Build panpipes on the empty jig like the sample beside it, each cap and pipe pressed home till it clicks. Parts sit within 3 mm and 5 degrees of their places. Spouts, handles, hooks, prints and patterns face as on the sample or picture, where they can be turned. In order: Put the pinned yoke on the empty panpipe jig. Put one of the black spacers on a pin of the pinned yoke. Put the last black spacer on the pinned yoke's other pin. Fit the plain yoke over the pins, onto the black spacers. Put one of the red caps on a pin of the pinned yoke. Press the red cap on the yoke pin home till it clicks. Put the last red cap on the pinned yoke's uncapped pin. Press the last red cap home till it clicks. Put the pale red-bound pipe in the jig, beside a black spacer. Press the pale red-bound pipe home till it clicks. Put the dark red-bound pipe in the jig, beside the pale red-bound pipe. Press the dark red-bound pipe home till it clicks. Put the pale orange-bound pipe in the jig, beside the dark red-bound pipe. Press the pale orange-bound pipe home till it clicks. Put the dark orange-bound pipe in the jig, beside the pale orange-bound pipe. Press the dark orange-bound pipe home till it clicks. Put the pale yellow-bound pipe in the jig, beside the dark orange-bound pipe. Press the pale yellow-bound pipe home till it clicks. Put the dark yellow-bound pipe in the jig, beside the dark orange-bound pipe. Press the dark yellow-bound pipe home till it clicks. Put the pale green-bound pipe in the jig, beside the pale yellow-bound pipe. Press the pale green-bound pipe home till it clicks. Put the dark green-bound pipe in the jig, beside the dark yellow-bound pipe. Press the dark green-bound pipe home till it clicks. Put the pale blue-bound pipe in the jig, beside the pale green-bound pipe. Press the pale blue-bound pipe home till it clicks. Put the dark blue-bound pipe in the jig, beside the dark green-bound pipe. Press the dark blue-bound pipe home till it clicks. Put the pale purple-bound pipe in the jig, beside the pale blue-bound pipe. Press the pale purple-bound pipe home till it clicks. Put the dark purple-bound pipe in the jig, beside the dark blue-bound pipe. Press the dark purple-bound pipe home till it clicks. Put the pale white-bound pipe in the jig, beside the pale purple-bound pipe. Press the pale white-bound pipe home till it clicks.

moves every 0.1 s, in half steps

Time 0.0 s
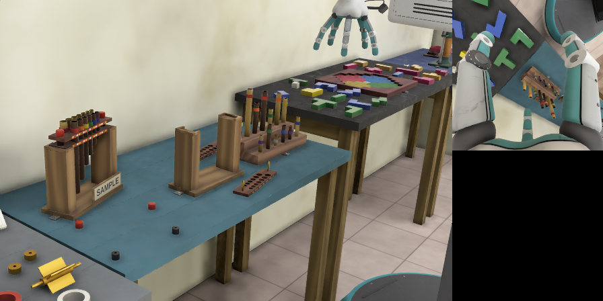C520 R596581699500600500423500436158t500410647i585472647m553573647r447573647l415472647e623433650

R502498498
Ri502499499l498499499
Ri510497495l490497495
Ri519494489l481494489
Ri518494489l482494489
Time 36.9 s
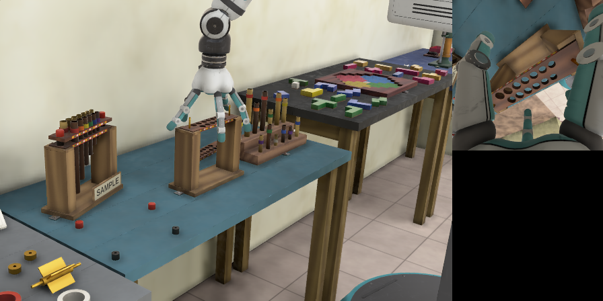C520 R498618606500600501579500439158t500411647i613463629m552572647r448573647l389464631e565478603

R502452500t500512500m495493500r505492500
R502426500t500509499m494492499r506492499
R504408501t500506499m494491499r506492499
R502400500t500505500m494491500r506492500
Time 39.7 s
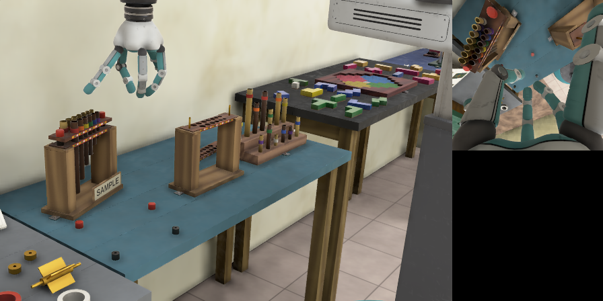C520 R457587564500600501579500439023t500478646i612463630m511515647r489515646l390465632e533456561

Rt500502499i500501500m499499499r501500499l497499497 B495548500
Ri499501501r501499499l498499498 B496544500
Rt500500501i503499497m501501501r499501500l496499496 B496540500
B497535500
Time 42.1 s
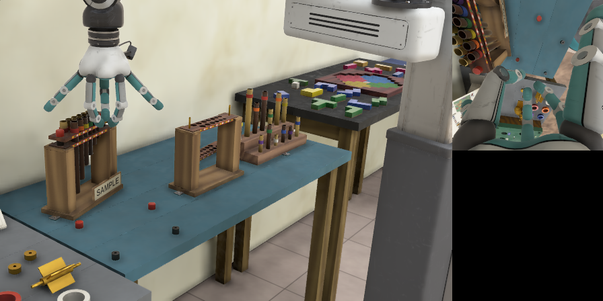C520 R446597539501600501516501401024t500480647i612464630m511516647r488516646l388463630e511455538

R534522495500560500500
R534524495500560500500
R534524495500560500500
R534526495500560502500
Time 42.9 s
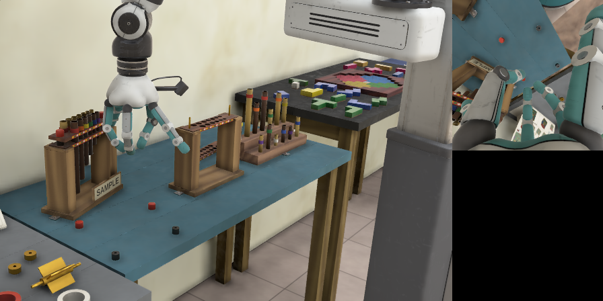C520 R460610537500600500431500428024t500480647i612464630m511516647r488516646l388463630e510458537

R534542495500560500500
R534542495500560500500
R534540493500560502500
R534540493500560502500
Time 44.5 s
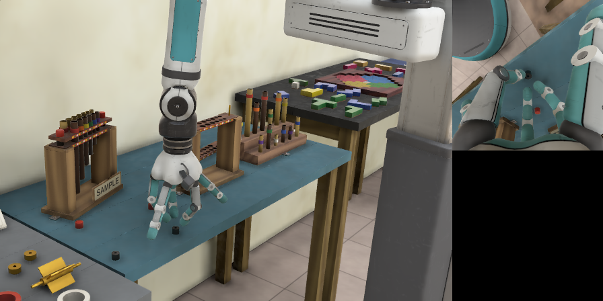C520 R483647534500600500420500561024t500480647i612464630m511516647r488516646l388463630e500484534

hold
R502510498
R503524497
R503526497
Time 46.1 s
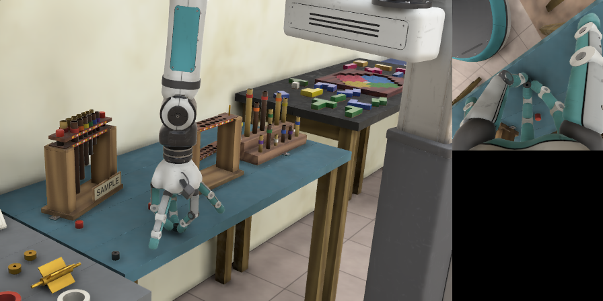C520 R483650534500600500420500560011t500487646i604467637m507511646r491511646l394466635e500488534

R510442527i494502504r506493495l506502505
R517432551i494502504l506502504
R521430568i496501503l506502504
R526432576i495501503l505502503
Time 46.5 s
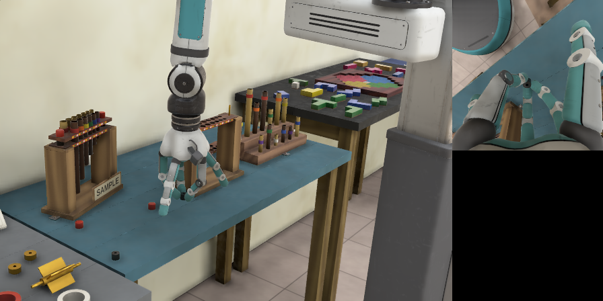C520 R486636546500600500420500560011t500487646i599468641m508511646r491511646l401468640e503474542

R526434576l506502504
R526436576i499500500
R526436578i499500500l505501502
R526436578i498501501l502500501
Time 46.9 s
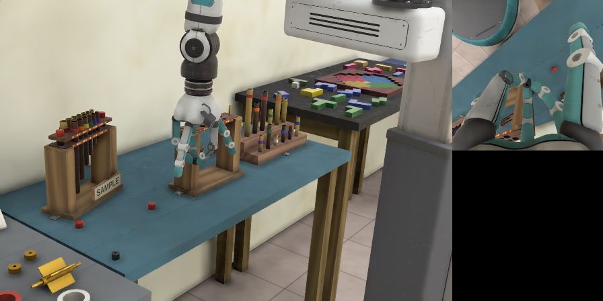C520 R492622563500600500420500560011t500487646i595469642m507511646r491511646l407470644e511461556

R527440580
R527444582i496501502l503501501
R529444582l502501501
R529444582
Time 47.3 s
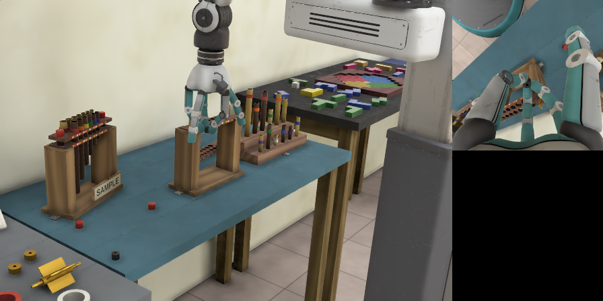C520 R497609581500600500420500560011t500487646i592470644m507511646r491511646l409470644e522450567

R529444582i498501501l502501501
R527446582
R527446582
R528446584
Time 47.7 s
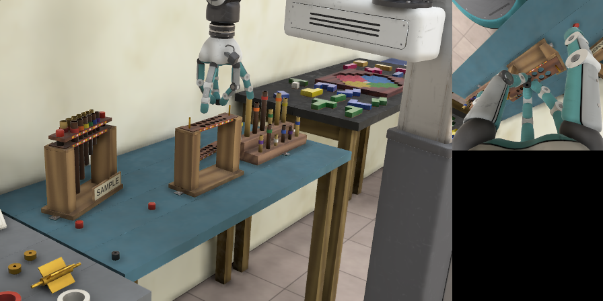C520 R503597599500600500420500560011t500487646i590471645m507511646r491511646l411471645e534442575

R530454587
R530470587
R527506582
R523540569
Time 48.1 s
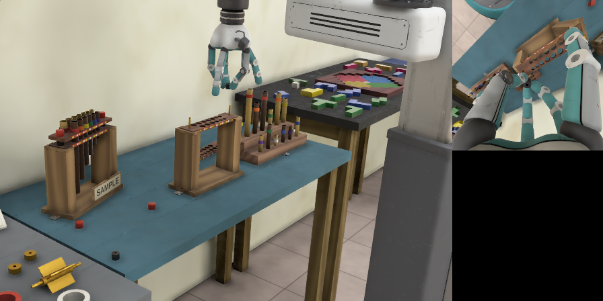C520 R508594616500600500420500560011t500487646i590471645m507511646r491511646l411471645e541441582

R515550542
R507542516
R503522503
R502506498
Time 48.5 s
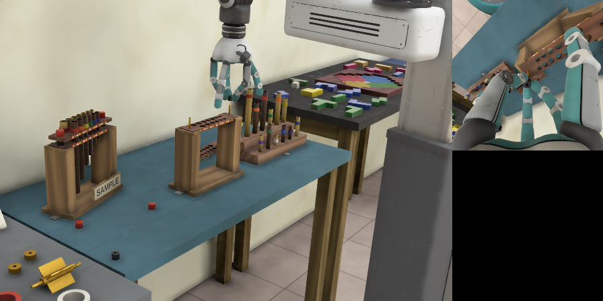C520 R509603622500600500420500560011t500487646i590471645m507511646r491511646l411471645e539448589

hold
hold
hold
R502502498
R500508498
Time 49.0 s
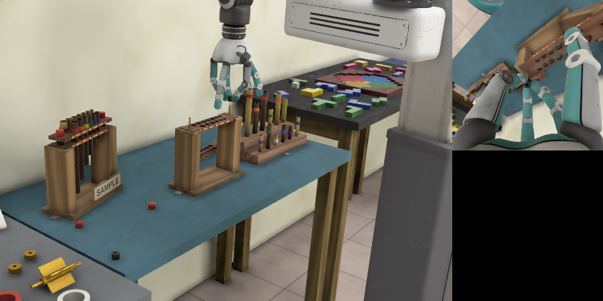C520 R509603622500600500420500560011t500487646i590471645m507511646r491511646l411471645e539448589

R501510496
R501510496
R502508498
R502508500
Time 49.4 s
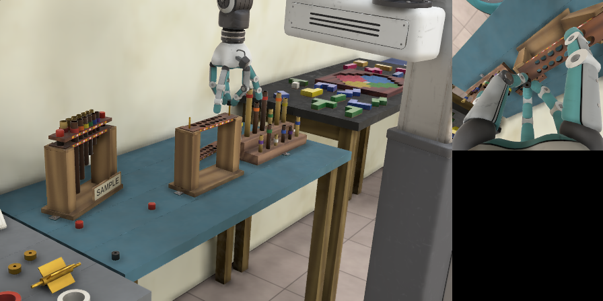C520 R509606621500600500420500560011t500487646i590471645m507511646r491511646l411471645e538450590

R502508498
R502506498
hold
hold
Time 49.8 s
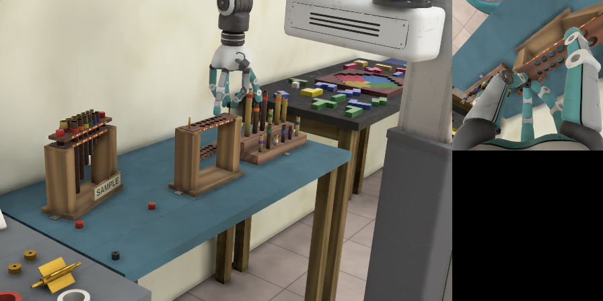C520 R509607621500600500420500560011t500488646i590471645m507511646r491512646l411471645e538451590

R504508501t499510494i499500500m495493496r507493495
R502516500
R502520500
R502518498t499508496m496494496r505494496
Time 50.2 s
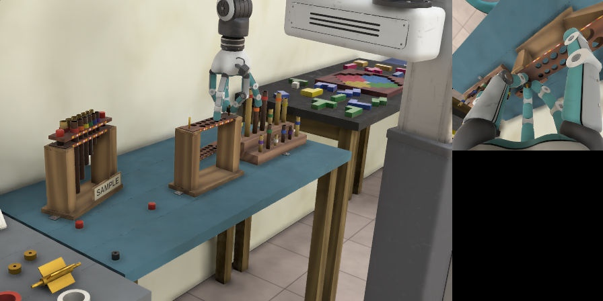C520 R509611621500600500420500560011t500488646i589471645m508511647r492512646l411471645e536454592

R502512498t500503499m498498499r502498499
Rt500499500m500500499r499500500
Rm500501500
Rt500499499r499501499
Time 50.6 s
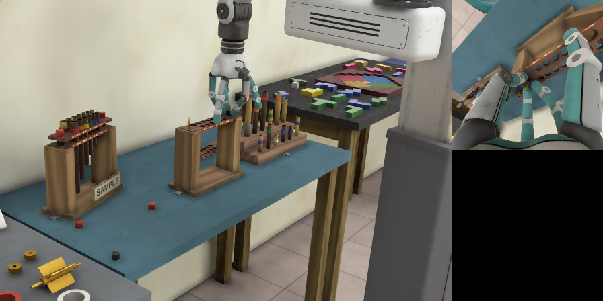C520 R509612621500600500420500560014t500486647i589471645m508512647r491513647l411471645e536455592

Rm501501500
Rt500497500m502503500r498503500
Rt500497500
Rt500497500i503499499l497499499
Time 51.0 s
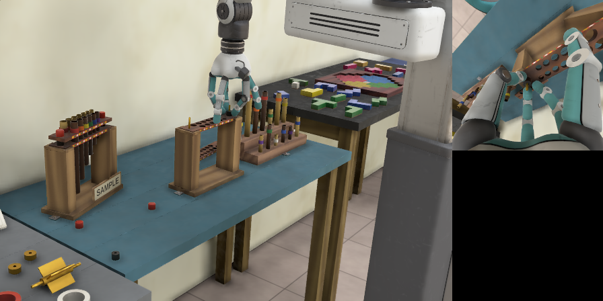C520 R509612621500600500420500560018t500484646i589471645m510514647r489515646l411471645e536455592

Rt500498500i512496493m501501500l487496493
R502496500i513496492r500499500l482494489
R502480498i515495490l484495489
R500460492t500498500i512496492m501501500r500501500l489496491
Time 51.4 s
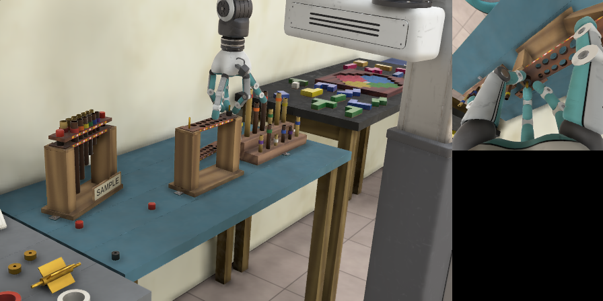C520 R509611621500600500420500560021t500482646i602467638m511515647r489515646l395466636e536454591

R489444469500494502500i509497493r500501500l493498494
R476442443500488500500i506498494l494498494
R464464422500484500500i504499496l496499496
R459494411500484500500l496499496
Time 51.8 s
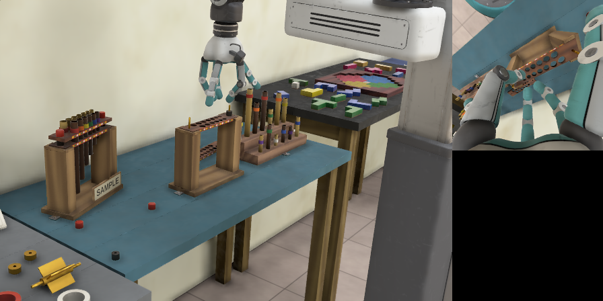C520 R503600607500600500415500553023t500480646i611464630m511516647r489516646l391465633e536445582

R458508406500482500500
R460512405498482500500l496499496
R460512407498482502500
R460512407500482502500l496499496
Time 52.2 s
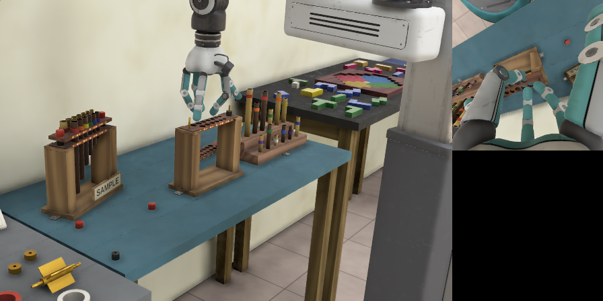C520 R493603586500600500409500541023t500480646i612464629m511516647r489516646l391465632e527445570

R460520407500482502500l496499496
R459530409500482500500
R460536413498482500500
R460538413498482502500l496498496
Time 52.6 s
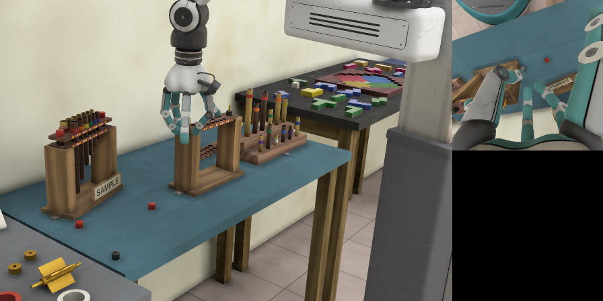C520 R484610566501600500404500528023t500480646i612464629m511516647r489516646l390465632e518451558

R463538412500484502500
R463538412500484502500
R462538414498482502500
R462538414498482500500
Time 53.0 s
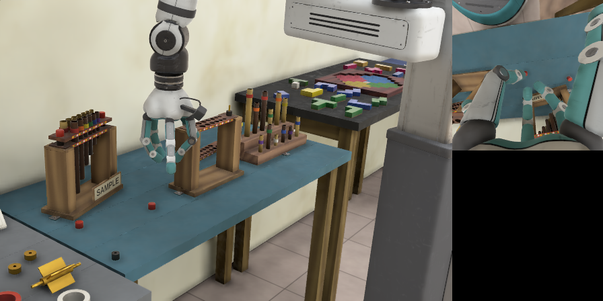C520 R475619547500600500401500515023t500480646i612464629m511516647r489516646l388463630e510459545

R460538413500484500500l499500499
R461538411500484502500
R463538412500482502500
R462538414500482502500
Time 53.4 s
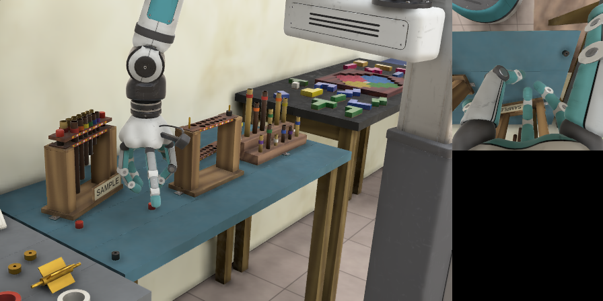C520 R466628527500600501400500502023t500480646i612464629m511516647r489516646l389464631e504470531

R462538414498484502500l498499498
R462540414498484500500
R465548420500484500500
R470554432500486502500l499500499
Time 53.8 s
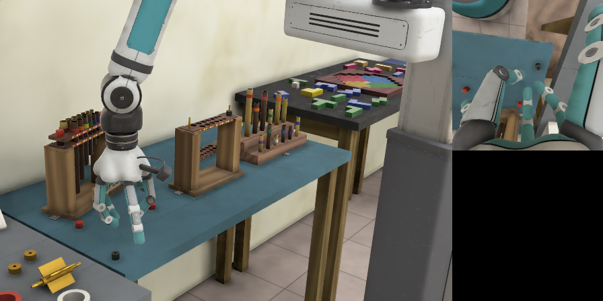C520 R458639509501600501401501489023t500480646i612464629m511516647r489516646l387463629e502483519

R483552459498492502500
R495542485498496502500
R500522498
Rl498499498
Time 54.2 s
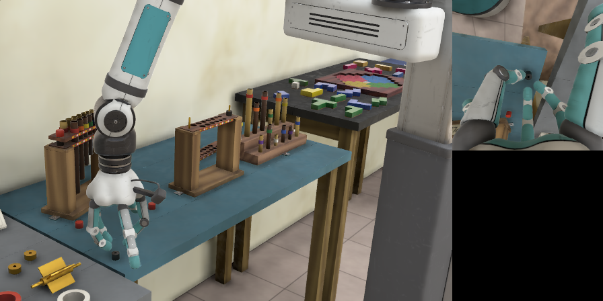C520 R456647505500600500401500486023t500480646i612464629m511516647r489516646l389464631e501493516

hold
R502498500
R502500500l499500499
R502510498
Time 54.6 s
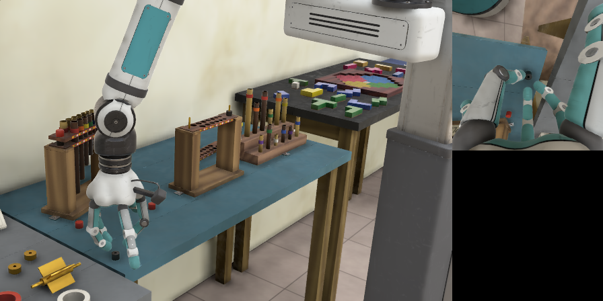C520 R456647505500600500401500487023t500480646i612464629m511516647r489516646l387463629e501493516

R501522496
R503526497
R502522498t500501500m499498500r501499500
R502512500t500505500m497496500r503496500
